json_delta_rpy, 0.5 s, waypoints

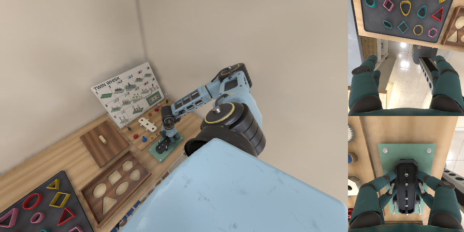R 316 -349 38, -1 0 -100, -99 14 1, 40, tips 19 -27 131, 19 29 131, -19 29 131, -19 -27 131. L 328 363 288, 0 0 -100, 0 -100 0, 112, tips 19 66 131, 19 -66 131, -19 -66 131, -19 66 131. Base. Head -56 51. Camera 95 -64 690, 35 -53 -77, -83 -56 0

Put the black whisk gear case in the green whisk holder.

{"right": {"position": {"x": -0.8, "y": -0.1, "z": -6.4}, "rotation": {"roll": 0.2, "pitch": 0.1, "yaw": 0.0}, "grip": 0.22, "thumb": {"thumb_x": 0.0, "thumb_y": 16.6, "thumb_z": -4.8}, "index": {"index_x": 0.0, "index_y": -27.4, "index_z": -8.9}, "middle": {"middle_x": 0.0, "middle_y": -27.3, "middle_z": -8.9}, "ring": {"ring_x": 0.0, "ring_y": 25.0, "ring_z": -8.6}}, "left": {"position": {"x": -0.2, "y": 0.0, "z": 0.1}}, "base": {"forward": 0.0, "left": -0.1, "turn_left": 0.0}}
